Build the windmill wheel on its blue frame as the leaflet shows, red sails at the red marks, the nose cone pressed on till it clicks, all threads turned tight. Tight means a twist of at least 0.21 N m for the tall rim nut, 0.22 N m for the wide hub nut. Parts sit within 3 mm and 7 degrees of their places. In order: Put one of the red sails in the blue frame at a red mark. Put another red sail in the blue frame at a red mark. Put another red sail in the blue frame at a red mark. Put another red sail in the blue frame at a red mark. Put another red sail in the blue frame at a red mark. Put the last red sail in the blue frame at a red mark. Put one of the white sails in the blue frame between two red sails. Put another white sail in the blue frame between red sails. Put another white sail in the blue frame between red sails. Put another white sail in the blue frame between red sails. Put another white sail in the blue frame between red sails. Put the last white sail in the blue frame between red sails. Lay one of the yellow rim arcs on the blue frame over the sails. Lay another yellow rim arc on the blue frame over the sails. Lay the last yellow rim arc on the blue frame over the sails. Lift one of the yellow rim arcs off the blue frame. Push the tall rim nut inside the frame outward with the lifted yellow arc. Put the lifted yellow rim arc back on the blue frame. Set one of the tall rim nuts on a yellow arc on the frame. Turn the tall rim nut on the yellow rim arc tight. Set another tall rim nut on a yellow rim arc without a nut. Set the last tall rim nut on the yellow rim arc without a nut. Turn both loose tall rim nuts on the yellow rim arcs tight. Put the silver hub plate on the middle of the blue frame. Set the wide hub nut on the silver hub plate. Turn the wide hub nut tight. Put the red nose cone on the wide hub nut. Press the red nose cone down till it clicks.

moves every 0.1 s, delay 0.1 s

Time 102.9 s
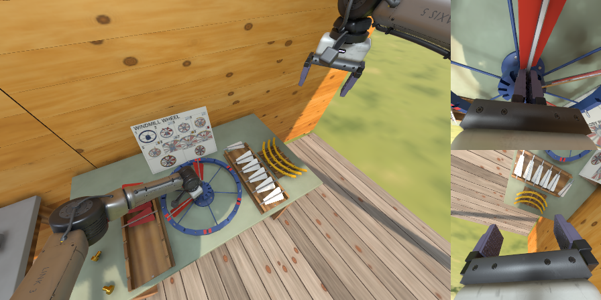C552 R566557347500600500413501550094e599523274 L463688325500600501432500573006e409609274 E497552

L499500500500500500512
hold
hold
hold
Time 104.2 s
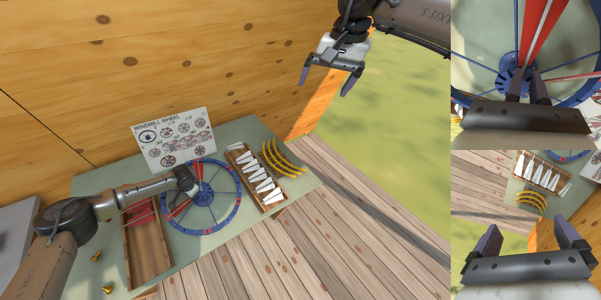C552 R566557347500600500413501550094e599523274 L458681322500600501419500558018e401606271 E497552

L447493478499447500500e457494470
L446498477499445500500e459498466
L446500477499445500500e462497464
L447501478500445500500e465497463
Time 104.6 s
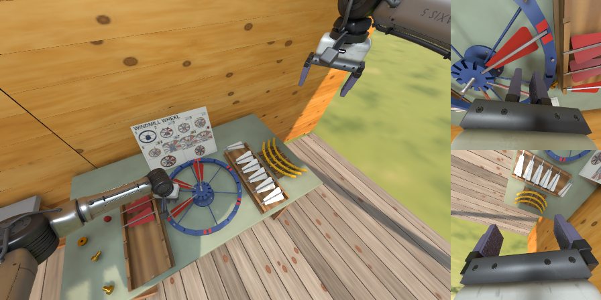C552 R566557347500600500413500550094e599523274 L435677313500600500402500481018e380602256 E497552

L447502478500446500500e469496464
L448506478500447500500e472496464
L450510479500449500500
L452514480499450500500
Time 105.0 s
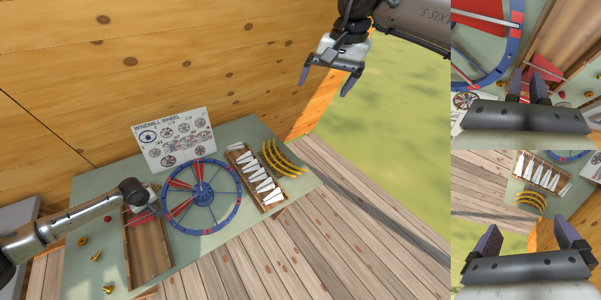C552 R566557347500600500413500550094e599523274 L416678305500600500435500424018e370601244 E497552

L454516481500452500500
L454518480500453500500
L455518481500455500500
L459517483500458500500e491496481
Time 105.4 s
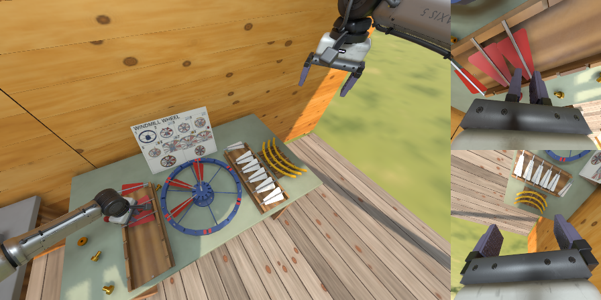C552 R566557347500600500413500550094e599523274 L394686295500600500506500400018e362601229 E497552

L469512487500468500500
L479508492500479501500
L490504496500489500500
hold
